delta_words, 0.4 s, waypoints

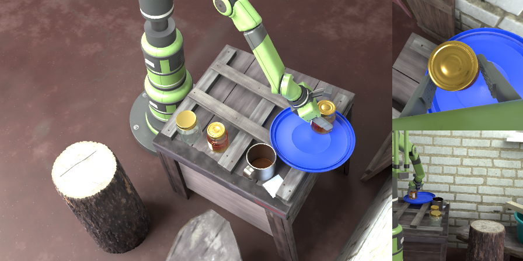R 367 1125 672, 67 74 -2, 10 -12 -99, 69. Camera 1756, -3 87 49, 100 3 0

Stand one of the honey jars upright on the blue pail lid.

R down 1 tipnear 1 open 17
